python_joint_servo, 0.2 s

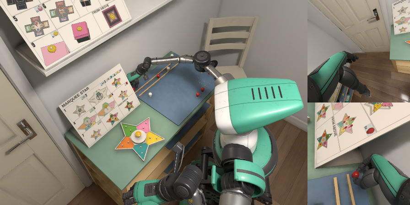R joints 104 58 -105 65 108 -43 -19, 664 -399 37, 0 0 -100, 94 33 0, 8, tips 15 29 124, 16 62 125, 6 44 71, -10 40 63, -21 39 57. L joints 138 78 -67 107 92 -115 37, 382 371 427, 0 0 -100, -99 -16 0, 96, tips 15 12 123, 21 -106 124, 4 -106 125, -13 -107 122, -28 -104 102. Torso joints 182. Base. Camera 317 569 1158, 13 -61 -78, -98 -20 0
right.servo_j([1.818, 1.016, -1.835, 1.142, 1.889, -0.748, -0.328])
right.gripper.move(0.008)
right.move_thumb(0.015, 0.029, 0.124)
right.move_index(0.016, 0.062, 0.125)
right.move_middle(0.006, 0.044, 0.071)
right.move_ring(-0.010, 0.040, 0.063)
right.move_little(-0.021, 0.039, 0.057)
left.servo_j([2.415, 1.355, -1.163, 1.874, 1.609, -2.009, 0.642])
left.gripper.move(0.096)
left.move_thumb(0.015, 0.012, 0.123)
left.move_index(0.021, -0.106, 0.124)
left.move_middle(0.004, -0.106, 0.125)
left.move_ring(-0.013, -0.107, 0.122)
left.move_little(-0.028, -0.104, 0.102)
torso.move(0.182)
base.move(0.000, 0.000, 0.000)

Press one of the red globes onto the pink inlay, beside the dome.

right.servo_j([1.852, 1.036, -1.854, 1.176, 1.881, -0.758, -0.308])
right.gripper.move(0.000)
right.move_thumb(0.016, 0.042, 0.121)
right.move_index(0.017, 0.050, 0.122)
right.move_middle(0.006, 0.044, 0.069)
right.move_ring(-0.010, 0.040, 0.061)
right.move_little(-0.021, 0.040, 0.054)
left.servo_j([2.415, 1.356, -1.163, 1.875, 1.609, -2.008, 0.642])
